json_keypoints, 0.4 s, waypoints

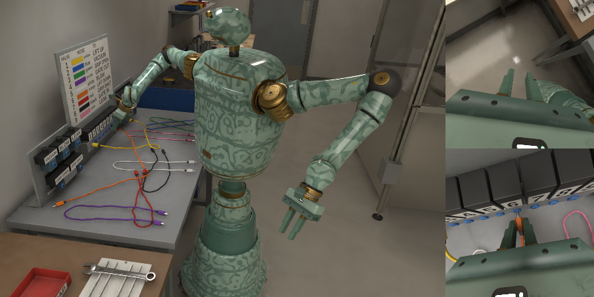R 306 -564 108, 34 -36 -87, -70 -71 1, 16. L 189 480 153, 50 0 -87, -1 -100 0, 25. Base. Camera 822 942 827, -55 -69 -47, -80 60 5
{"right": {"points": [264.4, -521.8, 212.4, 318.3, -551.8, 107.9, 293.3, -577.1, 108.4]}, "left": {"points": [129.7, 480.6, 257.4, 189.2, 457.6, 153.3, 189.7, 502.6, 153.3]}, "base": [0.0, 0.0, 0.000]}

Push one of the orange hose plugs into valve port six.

{"right": {"points": [268.6, -526.0, 212.2, 317.1, -561.6, 107.9, 303.1, -575.9, 108.2]}, "left": {"points": [130.0, 480.5, 257.4, 189.5, 457.4, 153.3, 190.0, 502.4, 153.3]}, "base": [0.1, -0.1, 0.000]}
